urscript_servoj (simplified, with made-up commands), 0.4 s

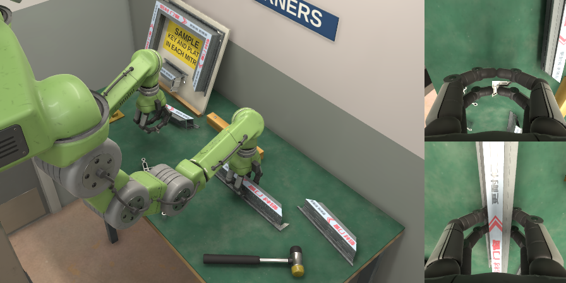R joints -10 20 23 54 139 120 149, 579 -106 24, 0 0 -100, 100 1 0, 14, tips 18 -14 146, 18 16 146, -18 16 146, -18 -14 146. L joints 6 0 32 81 61 -150 -124, 492 243 74, 0 1 -100, 100 1 0, 0, tips 18 8 130, 18 -5 130, -18 -11 131, -18 11 131. Torso joints 794. Base. Camera -118 -808 1119, 47 57 -68, 77 -63 0
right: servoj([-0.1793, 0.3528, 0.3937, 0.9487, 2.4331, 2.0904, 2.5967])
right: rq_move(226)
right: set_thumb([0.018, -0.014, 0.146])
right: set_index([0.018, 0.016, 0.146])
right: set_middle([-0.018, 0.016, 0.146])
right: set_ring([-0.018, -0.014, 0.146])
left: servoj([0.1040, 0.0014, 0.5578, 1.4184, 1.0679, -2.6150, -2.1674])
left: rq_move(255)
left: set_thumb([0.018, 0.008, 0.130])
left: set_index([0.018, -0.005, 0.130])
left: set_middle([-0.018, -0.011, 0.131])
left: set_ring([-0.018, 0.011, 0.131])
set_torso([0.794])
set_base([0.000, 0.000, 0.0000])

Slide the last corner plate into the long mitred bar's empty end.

right: servoj([-0.1790, 0.3553, 0.3834, 0.9432, 2.4403, 2.0758, 2.6027])
right: rq_move(255)
right: set_thumb([0.018, 0.012, 0.132])
right: set_index([0.019, -0.021, 0.124])
right: set_middle([-0.017, -0.020, 0.125])
right: set_ring([-0.017, 0.021, 0.124])
left: servoj([-0.0936, 0.1905, 0.4813, 1.2442, 0.9629, -2.4731, -2.0791])
left: rq_move(254)
left: set_thumb([0.018, 0.007, 0.129])
left: set_index([0.018, -0.003, 0.129])
left: set_middle([-0.018, -0.006, 0.129])
left: set_ring([-0.018, 0.006, 0.129])
